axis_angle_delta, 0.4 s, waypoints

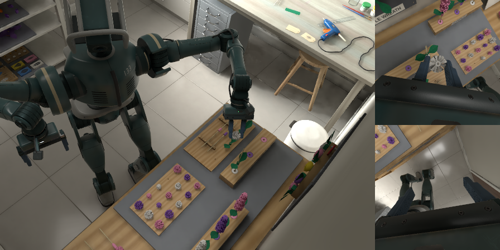R 313 -314 385, 0 0 -100, 0 -100 0, 110. L 499 336 285, 47 -24 -85, -47 -88 0, 33. Base. Camera 980 -279 1369, -46 35 -82, 51 85 8

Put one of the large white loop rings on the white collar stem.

left position: 4.7 1.0 -0.6; gripper: 3.0
base: 0.0 0.0 0.0
